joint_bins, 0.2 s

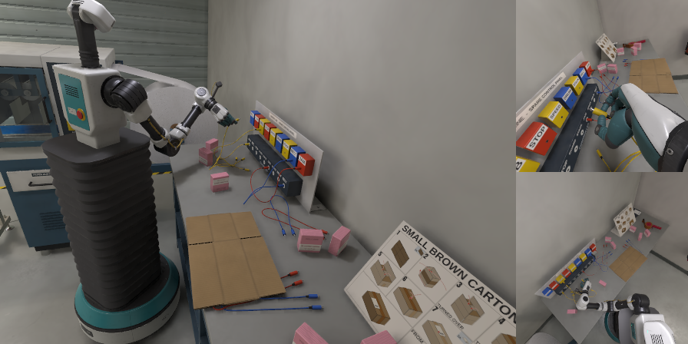R joints 31 -4 97 -70 -105 119, 472 -376 296, 56 -56 -62, -69 -72 2, 0, tips 17 37 105, 19 57 108, 7 43 65, -9 41 59, -21 38 54. Torso joints 435. Base. Camera -700 -1125 764, 79 40 -47, 50 -86 9

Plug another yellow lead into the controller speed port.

148 125 128 117 128 109 0 128 128 128 128 128 128 128 128 128 128 128 128 128 128 128 128 128 128 128
